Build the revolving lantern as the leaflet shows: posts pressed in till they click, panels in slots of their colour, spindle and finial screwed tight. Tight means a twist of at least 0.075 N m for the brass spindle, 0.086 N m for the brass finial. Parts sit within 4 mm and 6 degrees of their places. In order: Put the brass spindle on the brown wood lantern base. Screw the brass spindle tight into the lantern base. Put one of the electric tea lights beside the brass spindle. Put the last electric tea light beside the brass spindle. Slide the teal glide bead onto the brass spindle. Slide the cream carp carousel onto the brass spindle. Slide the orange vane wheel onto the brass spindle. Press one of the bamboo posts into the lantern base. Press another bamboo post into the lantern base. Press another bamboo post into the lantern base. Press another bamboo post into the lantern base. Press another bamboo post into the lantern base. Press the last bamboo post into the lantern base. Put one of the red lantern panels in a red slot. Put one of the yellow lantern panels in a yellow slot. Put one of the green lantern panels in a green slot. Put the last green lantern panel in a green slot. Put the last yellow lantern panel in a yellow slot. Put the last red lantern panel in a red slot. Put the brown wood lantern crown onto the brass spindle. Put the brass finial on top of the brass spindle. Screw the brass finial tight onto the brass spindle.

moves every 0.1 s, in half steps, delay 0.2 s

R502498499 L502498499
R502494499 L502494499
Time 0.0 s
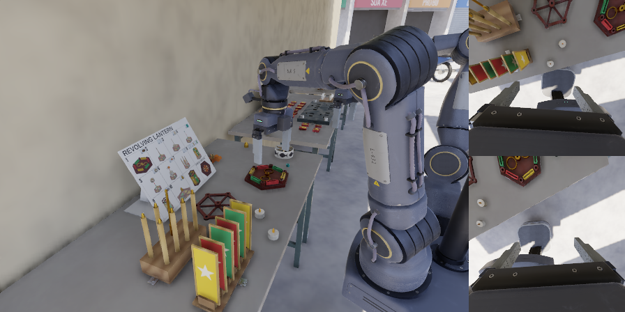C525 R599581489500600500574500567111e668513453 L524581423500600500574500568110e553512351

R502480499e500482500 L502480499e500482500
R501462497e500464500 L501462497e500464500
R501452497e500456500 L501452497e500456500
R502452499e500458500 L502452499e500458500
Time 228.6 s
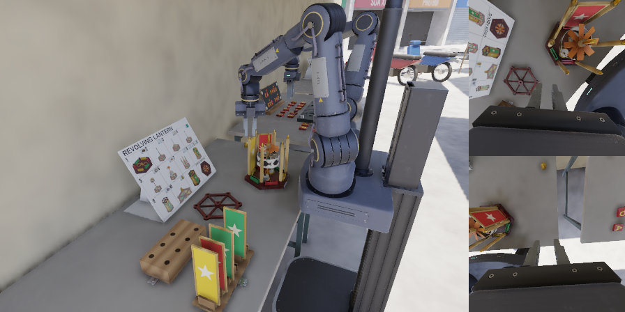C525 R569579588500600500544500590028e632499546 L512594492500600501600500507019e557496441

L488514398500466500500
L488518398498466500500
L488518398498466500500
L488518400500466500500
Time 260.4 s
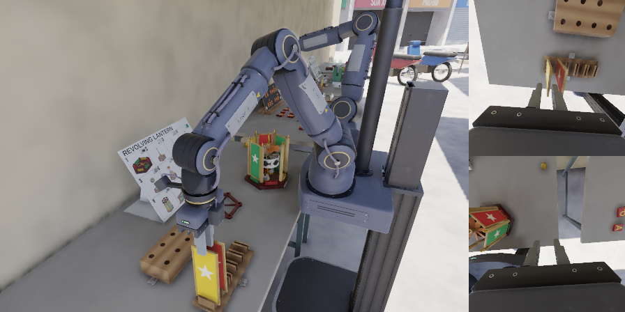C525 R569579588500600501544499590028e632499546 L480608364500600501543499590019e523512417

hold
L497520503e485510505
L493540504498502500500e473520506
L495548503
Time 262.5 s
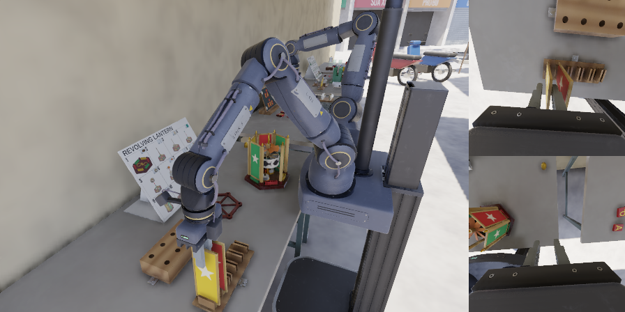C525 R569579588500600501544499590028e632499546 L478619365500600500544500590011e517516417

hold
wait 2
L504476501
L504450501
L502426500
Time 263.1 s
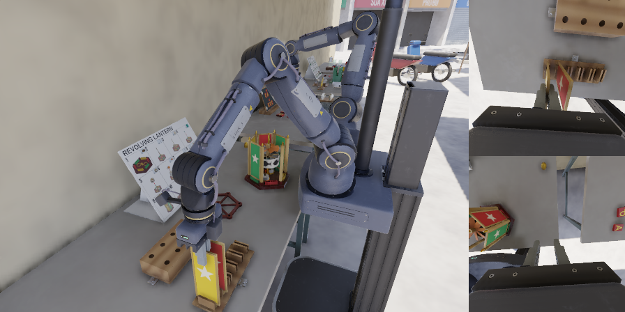C525 R569579588500600501544499590028e632499546 L478617365500600500544500590004e518516417

L502410500
L502398502e541470507
L502394502e541474507
L502394502e539476502
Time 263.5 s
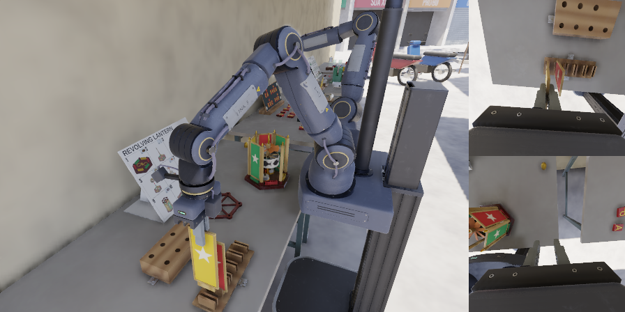C525 R569579588500600501544499590028e633499546 L478599365500600500544500590004e527509418

L507394503500502500500e541478499
L518402518500508500500
L535412537502514500500
L553442556502522500500e627470445
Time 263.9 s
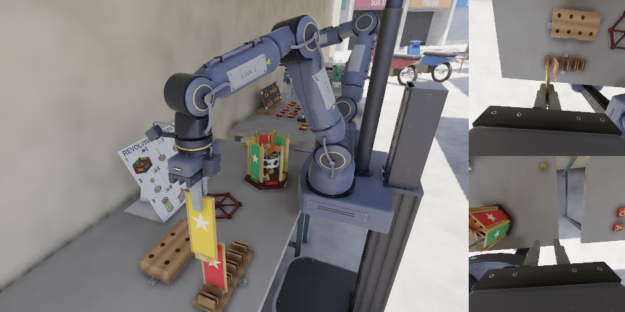C525 R569579588500600501544499590028e632499546 L480576367500600499546501589004e537503418

L564472568502530498500e656492398
L568486575502534500500e647524378
L569490579500536500500e618540394
L569492583500534500500
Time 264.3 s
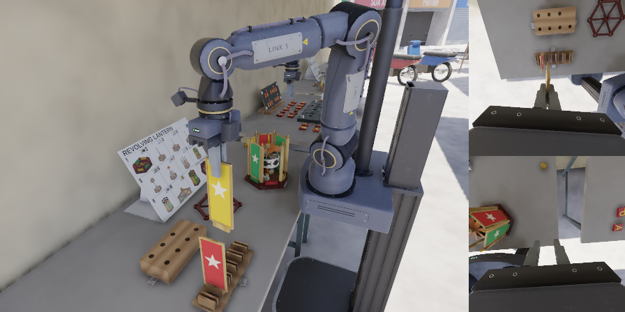C525 R569579588500600501544499590028e632499546 L492568380500600500563500578004e567502399

L568496587500532498500
L566502588500530498500
L565508590502528500500
L563512591502526500500
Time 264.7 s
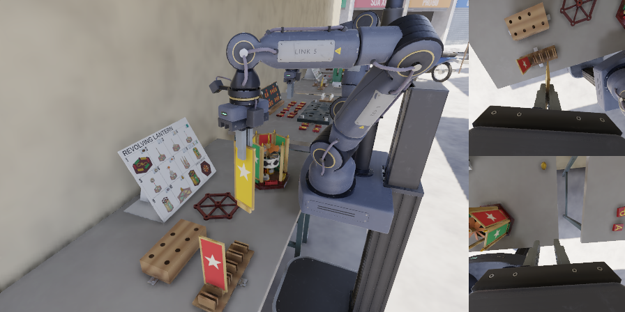C525 R569579588500600501544499590028e632499546 L506567398499600499579501561004e584510386

L561516591502524498500
L557520590502522498500e506518480
L555524590502520498500
L555526590502520498500
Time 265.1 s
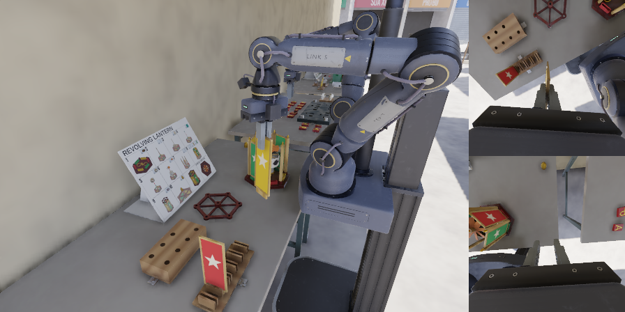C525 R569579588500600501544499590028e632499546 L519571417499600499589501546004e589515381

L555526590502520500500
L556526594502520500500
L556526594502520498500
L551528593502520498500
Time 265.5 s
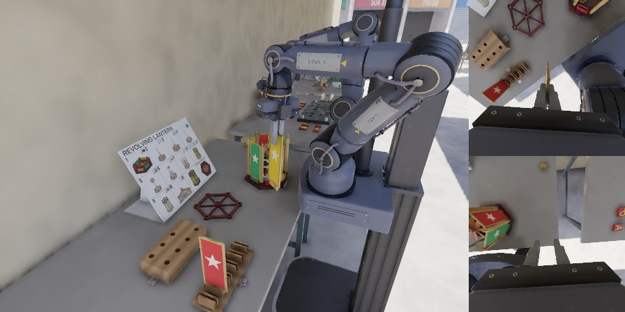C525 R569579588500600501544499590028e633499546 L531576436499600499595501532004e585515380

L549530592502522500500
L545532594502524500500
L544532597502524498500
L540534598502526498500
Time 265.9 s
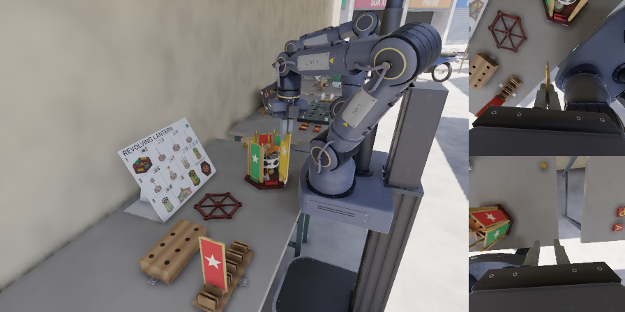C525 R569579588500600501544499590028e633499546 L541582456499600499599502517004e574508387

L536536597502526498500
L532538599502528498500
L528538598502530500500
L525540597502530500500
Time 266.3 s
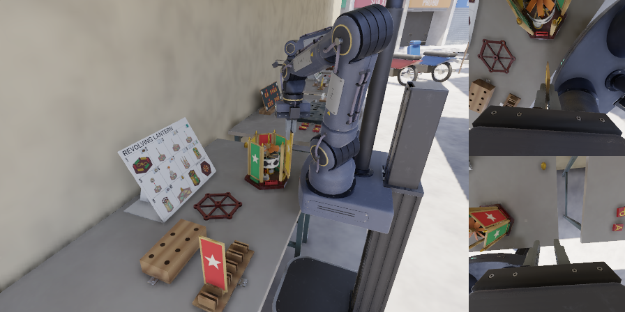C525 R569579588500600501544499590028e633499546 L548590477499600499600501497004e559500406

L523540597502530498500e459488622
L521542598502532498500
L519540594502530500500
L518544584502526500500
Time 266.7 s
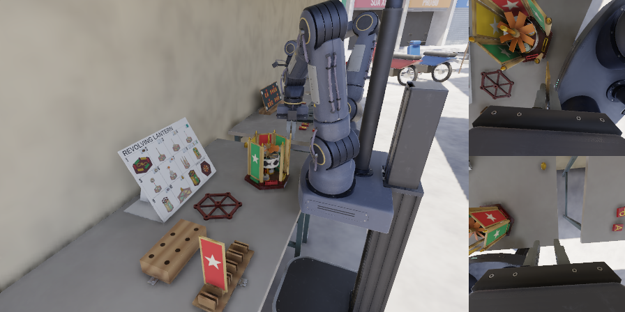C525 R569579588500600501544499590028e633499546 L553598498500600499597500474004e550497432

L517546570502524500500
L512544544502516500500
L506540519
L503526503502502500500
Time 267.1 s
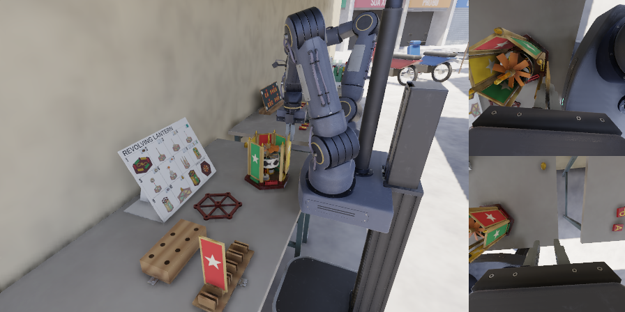C525 R569579588500600500544500590028e633499546 L556607513499600499591500459004e546501452

hold
hold
hold
hold
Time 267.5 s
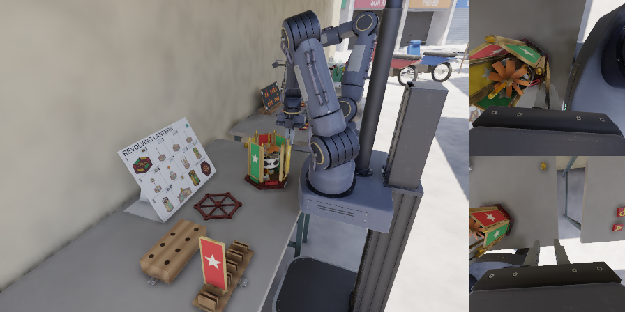C525 R569579588500600500544500590028e633499546 L556611514500600500591500458004e545501455

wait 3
L490502500
L480506502
L480508502
L486508501
hold
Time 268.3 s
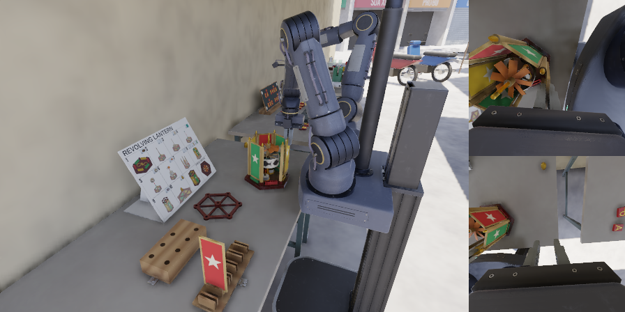C525 R569579588500600500544500590028e632499546 L553612514500600500591500458004e544502456

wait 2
L501500496
hold
L500504498
L502508498
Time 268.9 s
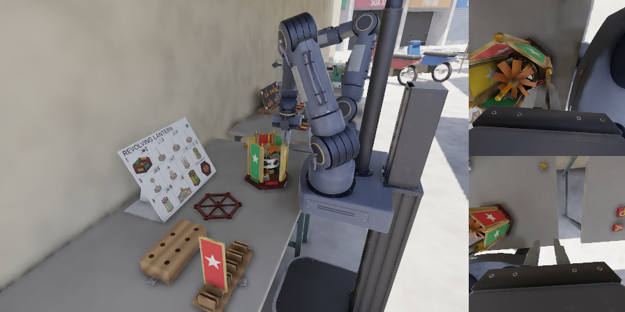C525 R569579588500600500544500590028e632499546 L552613515500600500591500458004e543503456

L502510498
L502510498
L501510496
L501510496
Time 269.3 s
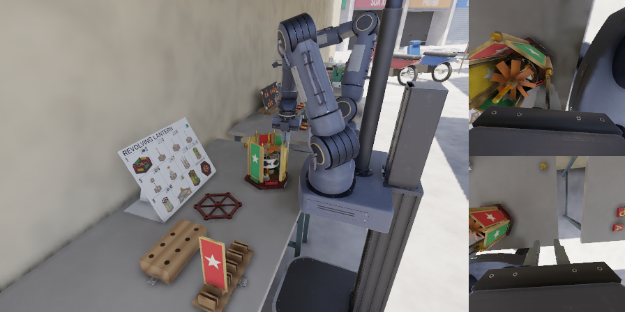C525 R569579588500600500544500590028e632499546 L552615515500600500591500458004e543503458

L502510498
L502508498498498500500
L502504498498494500500
L501502496500492500500
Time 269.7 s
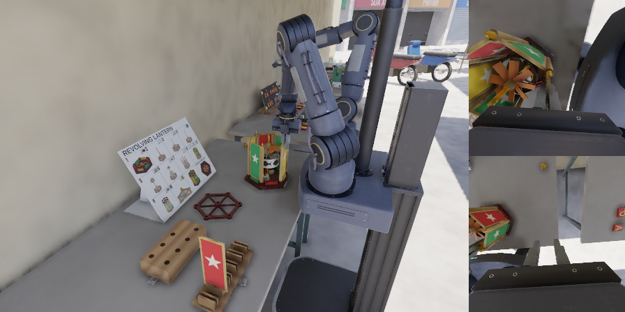C525 R569579588500600500544500590028e632499546 L552617515500600500591500458004e543504459

hold
hold
L502498498500500500500
hold
hold
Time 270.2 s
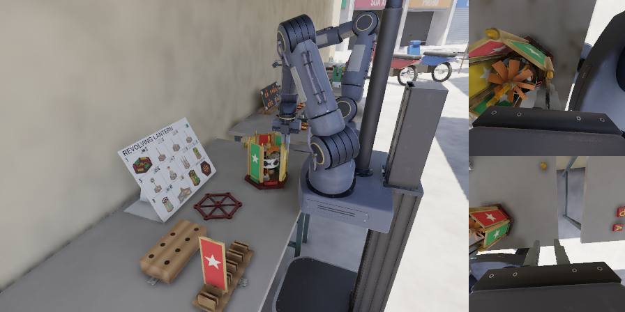C525 R569579588500600500544500590028e632499546 L552617515500600500592500460004e543504459

hold
L502500498500500500515
hold
hold
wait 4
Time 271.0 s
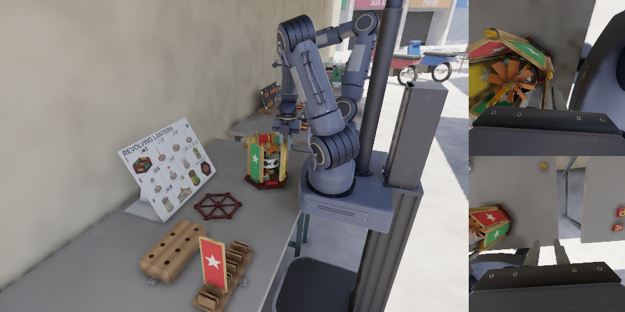C525 R569579588500600500544500590028e632499546 L552617515500600500592500460019e543504459

hold
hold
L502498498500500500481
hold
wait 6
